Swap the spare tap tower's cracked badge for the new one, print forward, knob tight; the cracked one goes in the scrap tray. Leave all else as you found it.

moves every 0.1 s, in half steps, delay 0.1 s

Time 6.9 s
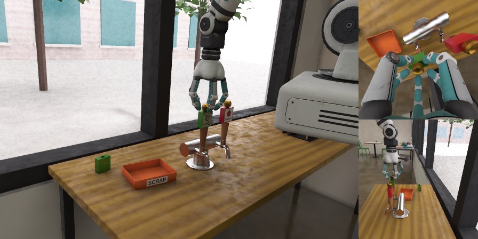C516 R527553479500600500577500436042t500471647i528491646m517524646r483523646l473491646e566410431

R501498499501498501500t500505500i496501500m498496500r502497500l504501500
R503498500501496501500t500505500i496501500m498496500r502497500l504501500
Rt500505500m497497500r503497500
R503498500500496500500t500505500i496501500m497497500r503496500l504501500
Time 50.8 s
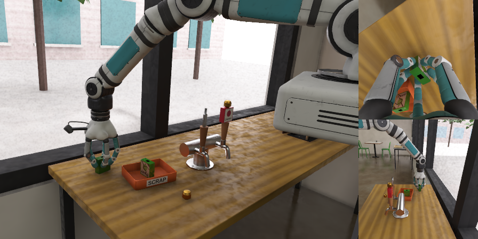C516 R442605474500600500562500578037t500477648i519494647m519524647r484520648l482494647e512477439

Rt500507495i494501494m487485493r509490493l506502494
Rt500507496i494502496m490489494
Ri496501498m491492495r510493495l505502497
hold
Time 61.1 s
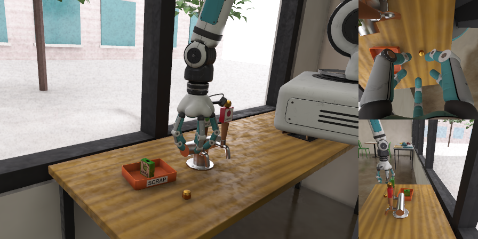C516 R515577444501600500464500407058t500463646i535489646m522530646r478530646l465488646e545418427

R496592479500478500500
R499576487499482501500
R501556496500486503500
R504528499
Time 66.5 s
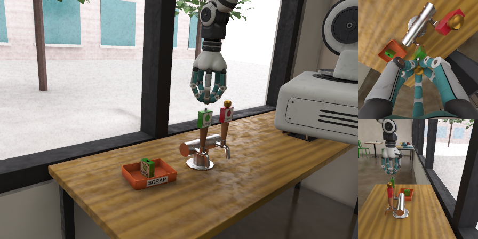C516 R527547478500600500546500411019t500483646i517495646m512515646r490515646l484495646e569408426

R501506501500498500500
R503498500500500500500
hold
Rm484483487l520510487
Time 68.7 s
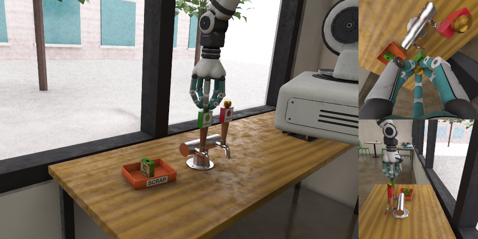C516 R527552479500600500540500408019t500483646i517495646m512515646r490515646l484495646e567410430

R503498497500588500500l526511481
R503498497500602500500
R503498497500604500500
R503498497500602500500
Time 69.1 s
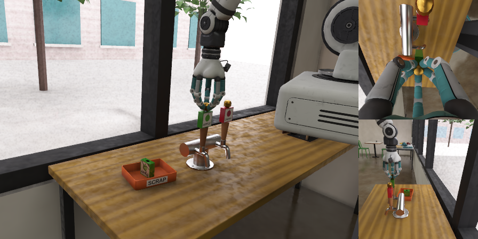C516 R527552479500600500475500403019t500484646i517495646m511515646r490514646l484494646e567410430

R501498499500602500500
R501498499500604500500
R500498497500604500500
R500498497500604500500
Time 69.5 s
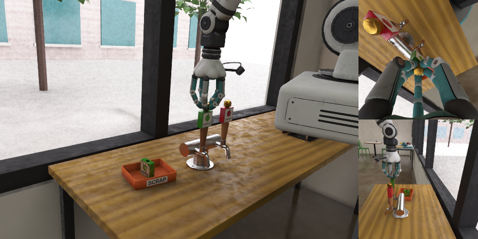C516 R527552479500600500414500449019t500483646i517495646m511515646r490514646l484494646e567410430

R500498497500604500500i474507482l526513481
R500498497500602500500
R501498499500602500500
R500498500500604500500
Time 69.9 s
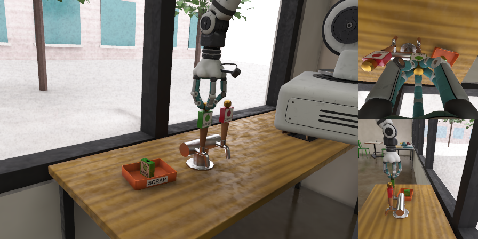C516 R527552479500600500403500524019t500484646i517495646m511515646r490514646l484494646e567410430

R500500500500604500500
R500500500500602500500
R500498500500602500500
R500498500501602501500
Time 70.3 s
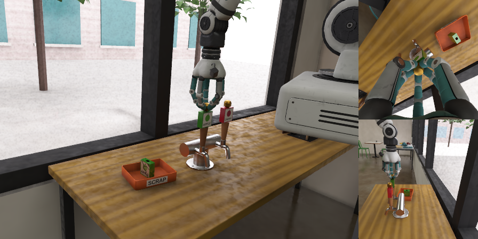C516 R527553479501600500449500586019t500484646i517495646m511515646r490514646l484495646e566410430

R500500500501602501500
R500500500499602501500
R501498501499602501500
R501500501500602500500
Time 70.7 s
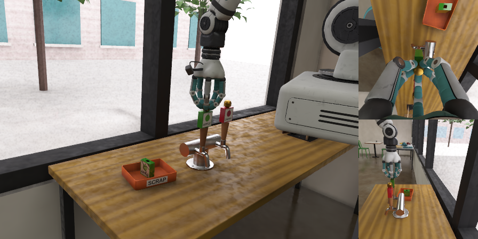C516 R527553479500600499525500597019t500484646i517495646m511515646r490514646l484495646e566410430

R501500501501602501500
R501500501501602501500
R503500500500602500500
R503500500500602500500
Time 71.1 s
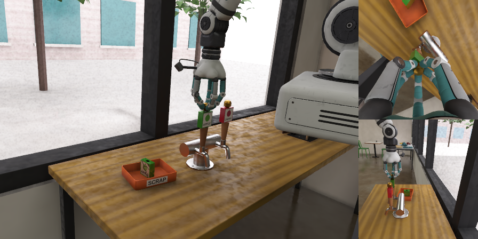C516 R527553479500600500586500551019t500484646i517495646m511515646r490514646l484495646e566410430

R503500500500602500500
R503500500500602500500
R503500500500602500500i474506483m479479481r518476480l525514481
R503500500500602500500
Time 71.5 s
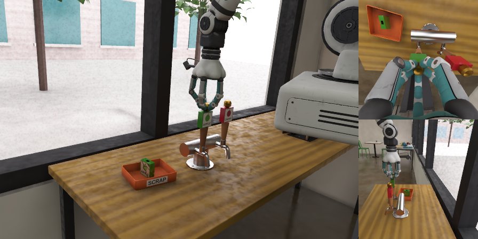C516 R527553479500600500597500475019t500484646i517495646m511515646r490514646l484495646e566410430

R504500499500576500500
R504500499501532499500
R504500499501506499500
hold
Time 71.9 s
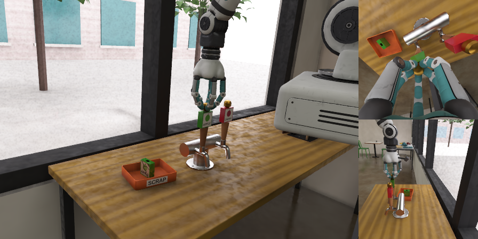C516 R527553479500600500577500436019t500484646i517495646m511515646r490515646l483495646e566410430

Ri475506484m480479482r517477481l525512482
Rt500509495i487503493m489490493r509488492l513506493
R504498499500498500500t500499500i499500500m500499500r500499500l501500500
Ri501500500m500501500r500501500l499500500
R501500499500496500500r500501500
R501500499500494500500t500500499i500500499m500501499r500501499l500501499
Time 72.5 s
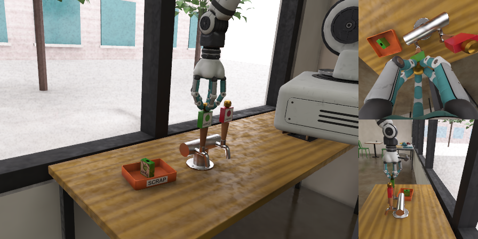C516 R527552479500600500577500437023t500481647i519494647m513516647r489516647l482494647e567410430

R503498500500490500500t500499499i501500499m500501499l499501499
R503498500500462500500t500495499i504498499m503504499r497504499l495499499
R503498500500424500500t500491500i508497500m504507500r495507500l491498500
R501498499500404500500m504506501l492497500
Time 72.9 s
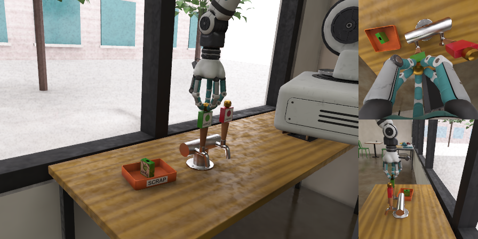C516 R527553479500600500590500456028t500478646i521494645m514518645r488518646l479494646e566410430

R501498499499398501500t500496501i504499501m502503501r497503501l496498501
R503498500499396501500
R503498500501398501500
R503498500501398501500
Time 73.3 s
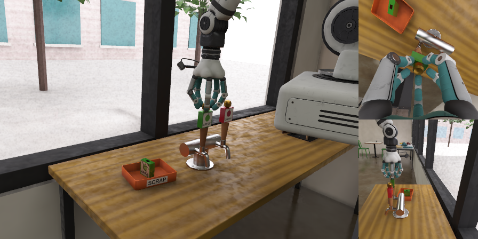C516 R527552479500600500595500532039t500472647i526492646m517522646r484522647l473491647e566410430

R501498499500396500500
R501498499499396499500
R503498500500398500500
R503500500500398500500
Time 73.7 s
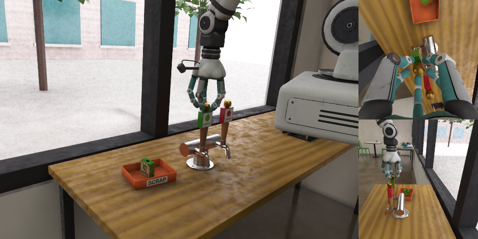C516 R527552479500600500544500590039t500473647i526492646m517522646r484522647l474491647e567410430

R503500500500398500500
R501498499500396500500
R501498499500396500500
R503498500500398500500
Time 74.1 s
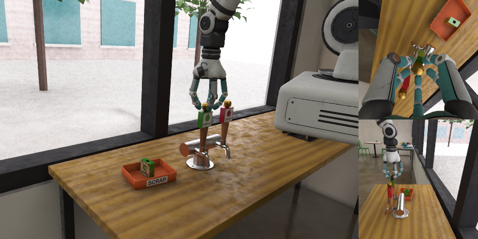C516 R527552479500600500467500594039t500473647i526492646m517522646r484522647l474491647e567410430

R503498500500398500500
R503498500499396499500
R501500499499396499500
R501500499500398500500
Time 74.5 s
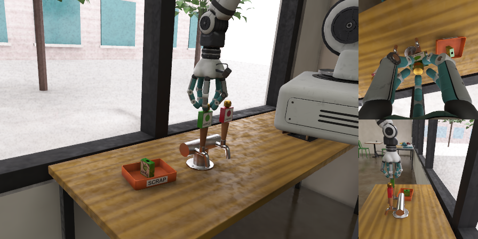C516 R527552479501600500409501542039t500473647i526492646m517522646r484522647l474491647e567410430

R503498500500398500500
R503498500500398500500
R503498500499396501500
R501498499499396501500
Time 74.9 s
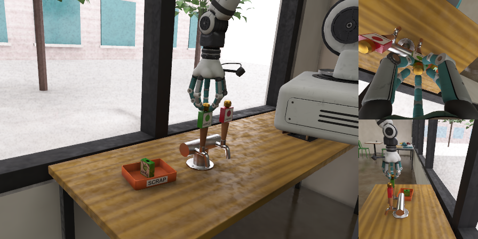C516 R527552479500600500406500466039t500473647i526492646m517522646r484522647l474491647e566410430

R501498499500398500500
R503498500500398500500
R503498500500398500500
R503500500501396501500
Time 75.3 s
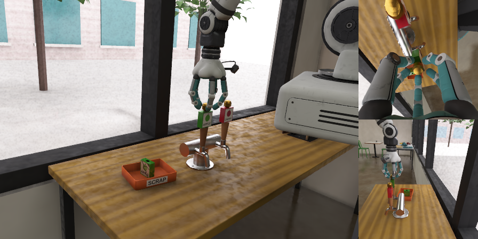C516 R527552479500600500459500409039t500473647i526492646m517522646r484522647l474491647e567410430

R501500499501396501500
R501498499500398500500
R503498500500410500500
R503498500500450500500
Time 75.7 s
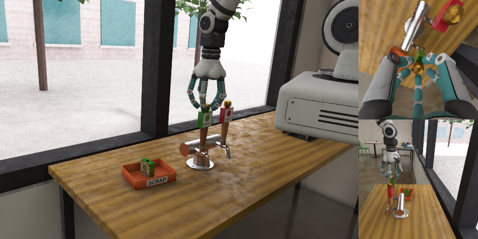C516 R527552479500600500535500406039t500473647i526492646m517522646r484522647l474491647e567410430

R503498500500486500500
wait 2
Rt500502500i498500500m498498500r502498500l503501500
R501500499500502500500t500505500i496501500m497496500r503496500l505502500
Ri496501500r503495500l505502500
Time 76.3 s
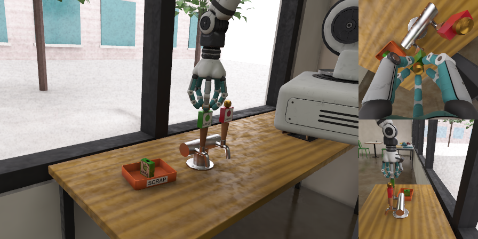C516 R527552479500600500547500412038t500473647i526492646m516522647r484522647l474492647e567410430

R501498499500504500500t500505500i496501500m497496500r503495500l505502500
R503498500500508500500t500505500i495501500m497496500r504495500l505502500
R503498500500518500500t500505500i495501500m497496500r504495500l506501500
R503498500500552500500t500505500i495502500m497496500r504495500l506501500
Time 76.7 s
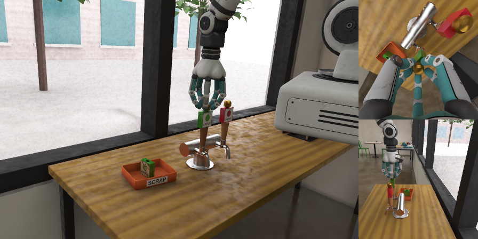C516 R527552479500600500544500410026t500479647i521493647m513518647r487517647l480494647e566410430

R501498499500586500500t500500499i495502500m497496500r501499499l506502500
R503500500500600500500t500504498i494502497m496495497r505493496l506502497
R503500500500602500500t500513493i484506490m489486490r511484489l517505489
R501500499501602501500t500520489i475509482m484479482r517476481l527508481
